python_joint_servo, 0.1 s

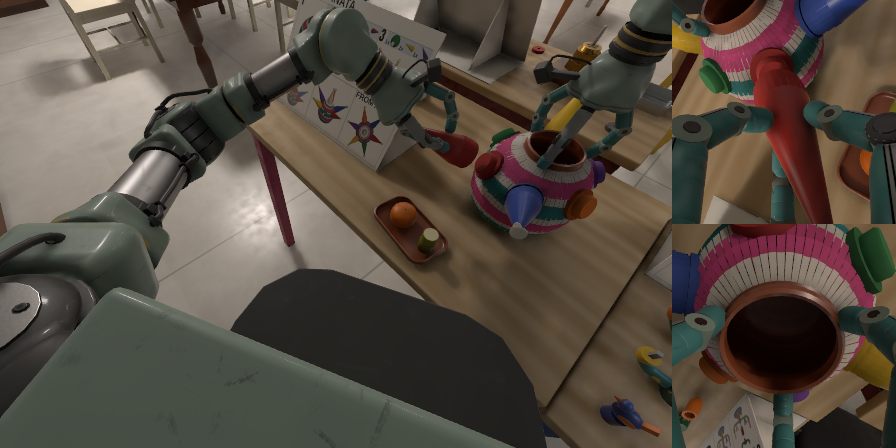R joints 114 27 -116 72 -96 100 -147, 593 -205 176, 0 0 -100, 91 -42 0, 89, tips 0 -55 146, 46 25 147, -45 25 147. L joints 69 30 -56 94 -103 76 -137, 550 -11 172, 8 -81 -58, -99 -14 7, 32, tips 0 26 146, 15 -9 142, -24 -15 146. Torso joints 248. Base. Head 20 56. Camera 93 25 512, 52 19 -83, 34 -94 0
right.servo_j([1.981, 0.470, -2.025, 1.262, -1.683, 1.746, -2.565])
right.gripper.move(0.089)
right.move_thumb(0.000, -0.055, 0.146)
right.move_index(0.046, 0.025, 0.147)
right.move_middle(-0.045, 0.025, 0.147)
left.servo_j([1.203, 0.518, -0.977, 1.634, -1.799, 1.334, -2.397])
left.gripper.move(0.032)
left.move_thumb(0.000, 0.026, 0.146)
left.move_index(0.015, -0.009, 0.142)
left.move_middle(-0.024, -0.015, 0.146)
torso.move(0.248)
base.move(0.000, 0.000, 0.000)
head.move(0.350, 0.975)

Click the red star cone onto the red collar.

right.servo_j([1.982, 0.470, -2.026, 1.262, -1.683, 1.747, -2.575])
right.gripper.move(0.075)
right.move_thumb(-0.001, -0.040, 0.145)
right.move_index(0.029, 0.012, 0.144)
right.move_middle(-0.025, 0.015, 0.144)
left.servo_j([1.199, 0.517, -0.966, 1.632, -1.805, 1.345, -2.404])
left.gripper.move(0.017)
left.move_thumb(0.000, 0.017, 0.143)
left.move_index(0.017, -0.011, 0.144)
left.move_middle(-0.015, -0.002, 0.141)
